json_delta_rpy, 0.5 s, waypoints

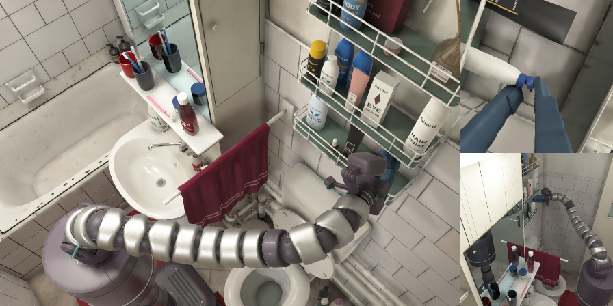R 794 -461 316, 96 22 -16, 1 54 84, 24. Camera 154 -652 1269, 28 43 -86, 76 -64 -7

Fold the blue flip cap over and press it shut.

{"arm": {"position": {"x": -0.9, "y": -6.8, "z": -9.5}, "rotation": {"roll": -0.1, "pitch": 0.0, "yaw": 0.0}}}
